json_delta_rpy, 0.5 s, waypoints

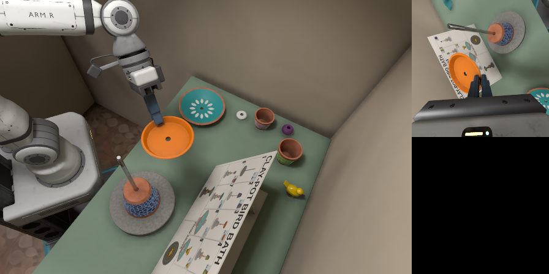R 393 -167 318, 6 -60 -79, -12 79 -61, 5. Base. Camera 342 -541 859, 22 45 -86, 92 -39 3

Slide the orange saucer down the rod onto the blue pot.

{"arm": {"position": {"x": -92.4, "y": -18.4, "z": 61.3}, "rotation": {"roll": 4.0, "pitch": -0.6, "yaw": -17.2}, "grip": 0.00}, "base": {"forward": 0.1, "left": 0.0, "turn_left": 0.0}}
